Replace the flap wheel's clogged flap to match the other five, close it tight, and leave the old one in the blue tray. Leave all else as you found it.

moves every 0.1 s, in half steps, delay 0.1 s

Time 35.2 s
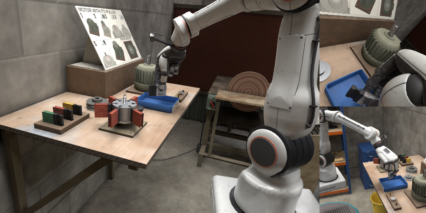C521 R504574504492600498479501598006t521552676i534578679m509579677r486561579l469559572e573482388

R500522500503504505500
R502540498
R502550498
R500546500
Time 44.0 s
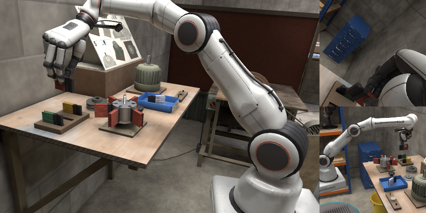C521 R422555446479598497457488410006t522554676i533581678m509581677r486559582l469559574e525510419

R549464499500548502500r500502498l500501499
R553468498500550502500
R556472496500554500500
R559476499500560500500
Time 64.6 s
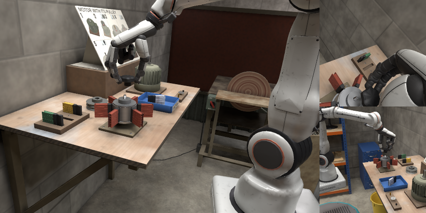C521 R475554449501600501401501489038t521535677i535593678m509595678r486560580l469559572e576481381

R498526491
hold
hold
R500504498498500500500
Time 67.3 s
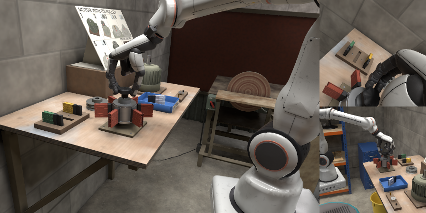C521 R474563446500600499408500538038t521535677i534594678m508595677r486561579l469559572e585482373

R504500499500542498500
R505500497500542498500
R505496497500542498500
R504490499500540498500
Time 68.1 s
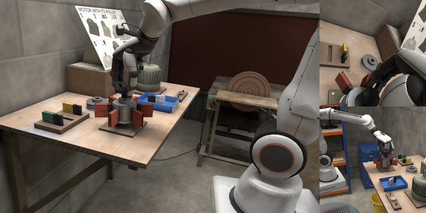C521 R474563446499600500438500579038t522535677i534594679m508595678r486561579l469559572e588482374

R502494500t502516496i499489497m500492497
R499496504t499500500i500499500m500499500
R493496505t500499500i500501500m500501500
R482498507t500499500i500502500m500502500
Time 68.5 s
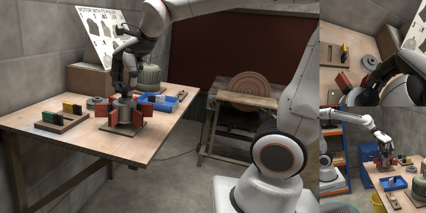C521 R474563446500600500438500579041t522532677i534594679m509595678r486561579l469559572e588482374

R466498506i500503500m500503500
R454500508t501502499i500504500m500504500
R449500521500500500500t502502499i500510500m500508500r500498505l500498504
R458500541t500505499i500508500m500506500
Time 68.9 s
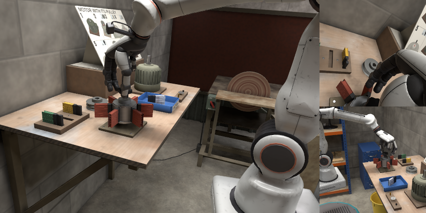C521 R468563447500600500438500579054t522523678i534597679m509598678r486561579l469559572e583482377

R481500558t497508498r500497510l501497508
R511500561t493510498
R542500547t489508499r499500505l500500504
R563500524t486499500r500500503l500500502
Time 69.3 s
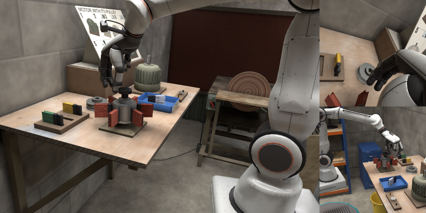C521 R462563456500600499439501579051t532533675i534605679m509604678r486558589l470556580e574481382

R563502489t487490501i499499499r500500503l500500503
R548506460t491485502
R520504445t497485503r500499502l501500502
R495502442t502488502
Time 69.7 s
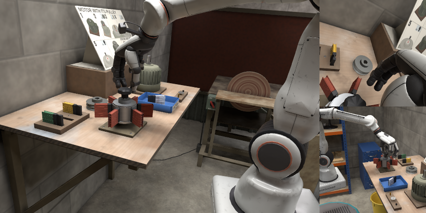C521 R474563455500600500438500579051t513532675i533604678m509604678r486558593l469556584e582482376

R468502455t506492501r500500501
R450502474t508497501
R446502504t509502501
R452502530t508507500
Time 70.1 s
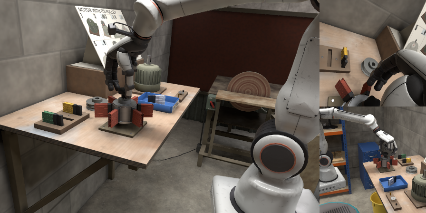C521 R467563447500600500438500579067t517516677i533604678m509604678r486557594l470556584e583482377

R472502550t505513500
R501502561t499516499
R535502553t493515499
R559502533t490508499
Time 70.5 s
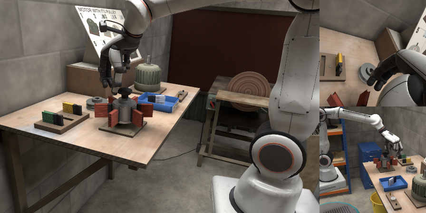C521 R462563455500600499439501579059t536524677i533604678m509604678r486557594l470556584e574481381

R567506500t487496501
R557508468t485487502
R531508445t488480503
R502508437t495479503
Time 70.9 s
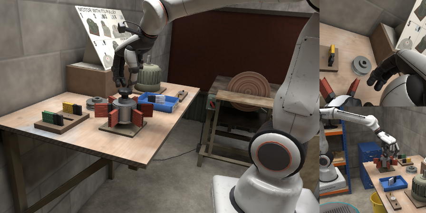C521 R473563458500600499439500579039t519544674i533604678m509604678r486557594l470556584e581481377

R473504448t503484502
R453502467t507492501
R446502496t509498501
R447502521t509504500
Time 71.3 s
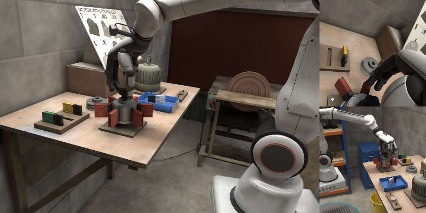C521 R470564448500600500438500579065t513518677i533604678m509604678r486557594l470556584e584482376

R467500545t507510500
R493502560t502516499
R526502558t495518499
R553502542t492513499
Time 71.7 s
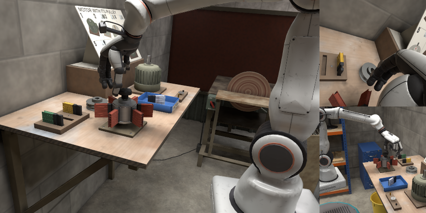C521 R462564454500600499439501579064t534519677i533604678m509604678r486557594l470556584e574481381

R566504508t487501501
R562508475t485490502
R538508450t486481503
R512508437t493477503
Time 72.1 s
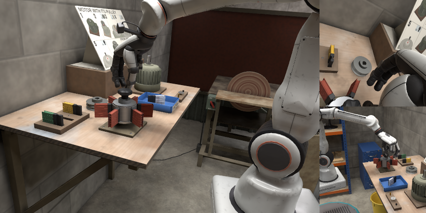C521 R473563458500600499439500579040t518543674i533604678m509604678r486557594l470556584e581481378

R480506443t501481502
R458502462t506489501
R445502488t508496501
R445502512t509502501
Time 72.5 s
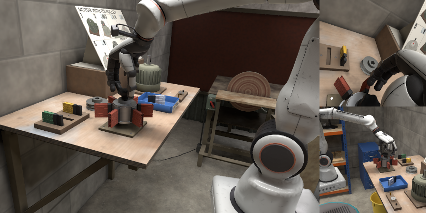C521 R470564448500600500438500579064t512519676i533604678m509604678r486557594l470556584e584482376

R462502540t508508501
R485502558t504514500
R518502558t497519499
R542504548t492517499
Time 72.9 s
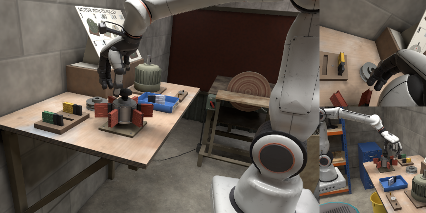C521 R462564455500600499439501579064t536519677i533604678m509604678r486557594l470556584e575481381

R541504532t487510499
Rt479502501
Rt481492501
Rt480489501
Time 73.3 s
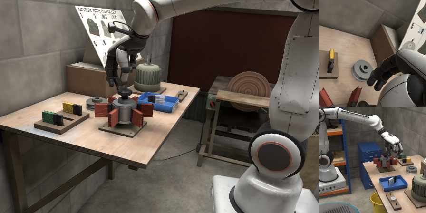C521 R467564461500600499440501580042t529541675i533604678m509604678r486557594l470556584e575481381

R511504498t482486500
R538504501t488486500
R565500502t496489501
R560498473t507497501
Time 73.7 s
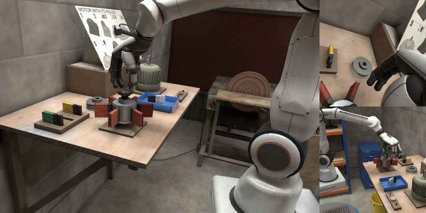C521 R472565461500600500438500579056t510527675i533604678m509604678r486557594l470556584e578481380

R534498437t511502501
R498500424t510504501
R470500433
R471502460
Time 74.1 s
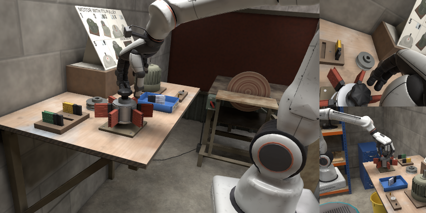C521 R477565449499600501438499579056t520527677i533604678m509604678r486557594l470556584e588482373

hold
R498500498
hold
R502500500500504500500t501503500i500499500m500497500
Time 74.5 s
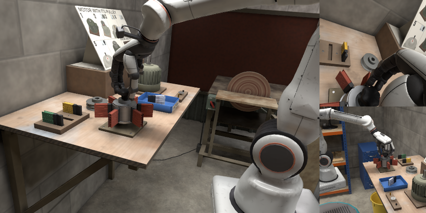C521 R474565446500600500438500579055t521528677i533604678m509604678r486557594l470556584e588482374

R502500500500520500500t501505500i500496500m500495500
R500500498498536500500t500505500
R498498500500544500500t500505500i500497501m500495500
R500500500500542498500t500505500i500497500m500495500
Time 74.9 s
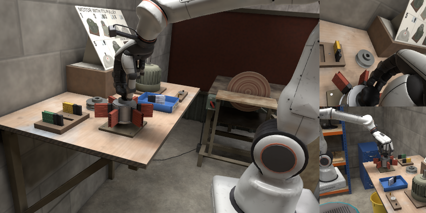C521 R474565446500600500450500587047t521532677i533601678m509600678r486557594l470556584e587482375

R500500500500526498500t500505500i500496500m500495500
Rt500500499i500494500m501500500
Rt502511497i500495499m500495498r500500498l500500499
R500500498500502500500t503524494i499491498m500489496r500500496l500500496
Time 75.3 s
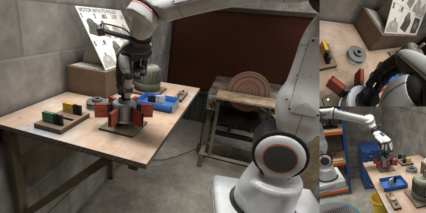C521 R474565446500600500469500595042t520534677i534598678m509598678r486557594l470556584e584482377

R500500498500514500500t504534490i498486496m499484494r500500496l501500496
R500500500500530500500r500500496l501501496
R500500500498548500500t506532491i498485496m499483494r500500496l501501496
R502500500498564500500t508532491r500500496
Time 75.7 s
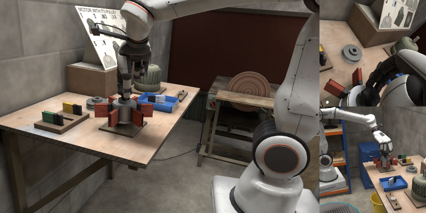C521 R474565446500600500484500599038t517537676i534597678m509598678r486557589l470556580e581481378

R502500500498578498500t510532490r500501496l500501497
R502502500498586498500r500501496l500501497
R502502500498590498500
R502502500498590498500t512532490r499501496l500501497
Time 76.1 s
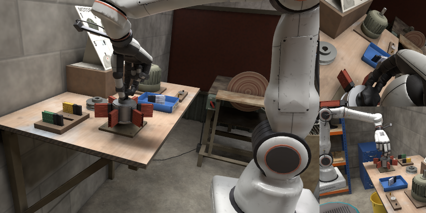C521 R474565446499600500541500591037t516538676i535596678m509596678r486558584l470558575e566482383

R502502502496582497500
R504502501496572497500t515532490i496486496r499502498l500501498
R504502501496558497500
R504502501496542499500t520532490r500502499
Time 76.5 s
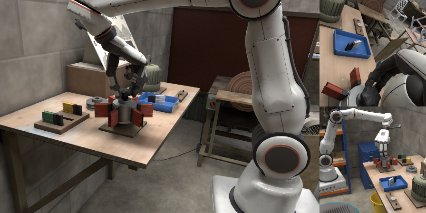C521 R474565446500600501584500555036t511539675i536596678m509596678r486559581l469559573e548487389

R504502499498526500500t522532490i496486496r500502499
hold
Rt522531491i496484496
hold
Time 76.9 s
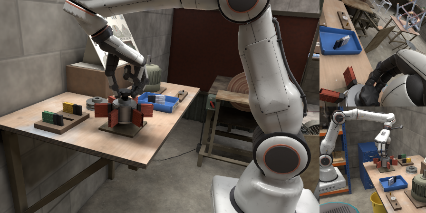C521 R474565445500600501591500542034t514540675i535597678m509594677r486561580l469559572e543489392

Rt515523494i497487497m499490497
Rt506508499i499495499m500497499
Rt500499500i501500500m500501500
Rt500499500i500501500m501502500
R501498506t501499500i500502500m500502500
R501482504t502498500i500503500m500503500
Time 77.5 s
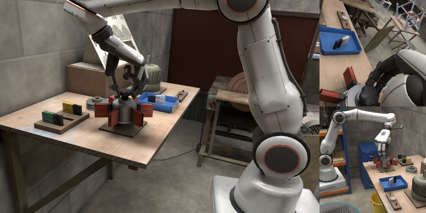C521 R474565445500600500591500542038t512537675i535598678m508595677r486561580l469559572e543489392

R503464505t503494500i500506500m500506500r500499502l500499502
R504440501500498502500t506487500i499511500m501513500r500500505
R504426499504496503500t507482501i499515500m501516501r500499506l501497507
R510416492517494507500t505482501i499517500m500517501r500495506l501499504
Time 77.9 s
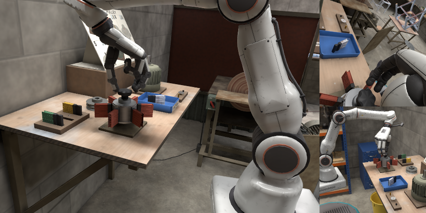C521 R474558446500600500591500541052t515531676i535605678m509603677r486560582l469558574e544489392

R519420485528490513500t503486501i499513500m500513500r500496506l502497505
R526434480539486519500t501493500i500506500r500499506l501498504
R531454477546484525500i500501500r500501505l501498504
R531474475548484527500m500501500r500500503
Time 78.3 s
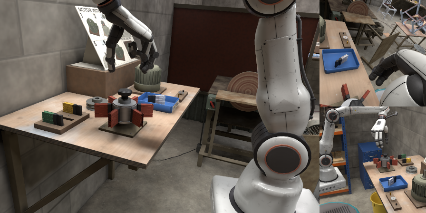C521 R477541444489598519588500548089t521512677i534623678m509621678r486556590l470555581e557484385

R535484474547484529500r500500502l500501502
R537492476545484531500
R539494477543484530500
R534488480532490524500l500500501
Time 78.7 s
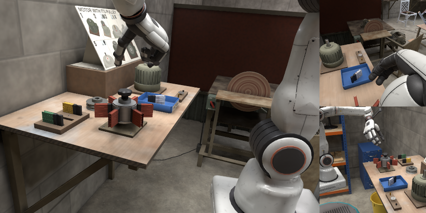C521 R482537441468583546581500558090t521511676i534622678m509622678r486557593l470555583e584482379

R527484485519494516500
R516488493509498508500
hold
hold
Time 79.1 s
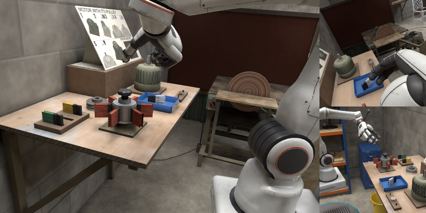C521 R487533438450564559576500565090t521511676i534622678m509622678r486557594l469555584e599484381

hold
R502500500
hold
hold
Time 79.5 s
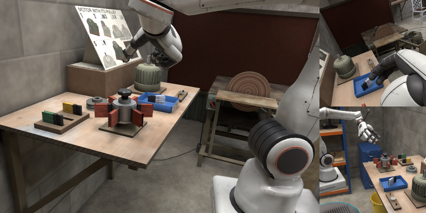C521 R488533438451564559577500564090t521511676i534622678m509622678r486557594l469555584e598484381

hold
hold
hold
hold
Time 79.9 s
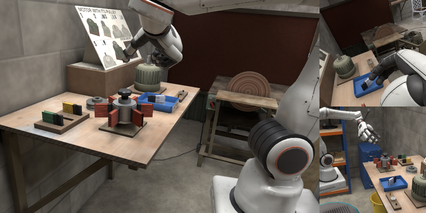C521 R488533438451564559577500564090t521511676i534622678m509622678r486557594l469555584e598484381

hold
hold
hold
hold
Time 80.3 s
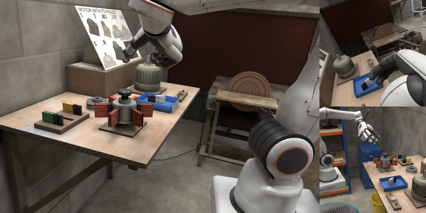C521 R488533438451564559577500564090t521511676i534622678m509622678r486557594l469555584e598484381

done
